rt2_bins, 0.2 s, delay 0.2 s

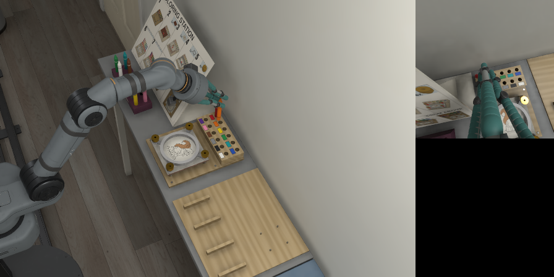R 834 66 1013, 69 2 -73, 39 -86 35, 17. Base. Camera 299 -895 2295, 27 53 -81, 91 -41 4

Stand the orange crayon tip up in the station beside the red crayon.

0 128 128 127 128 128 128 233 128 128 128
